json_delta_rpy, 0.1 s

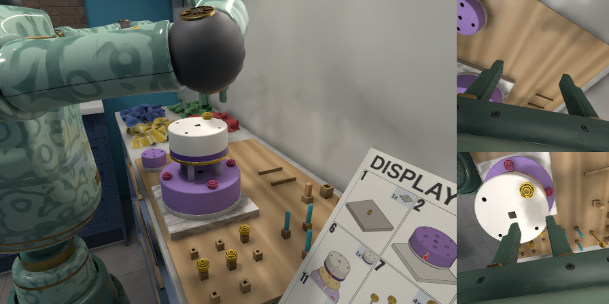R 426 -105 279, 1 0 -100, 100 10 1, 37. L 451 195 193, 5 -18 -98, 94 34 -1, 80. Base. Camera 256 -721 431, 29 87 -40, 95 -32 -1

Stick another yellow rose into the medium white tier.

{"right": {"position": {"x": 2.2, "y": -21.2, "z": -7.3}}}
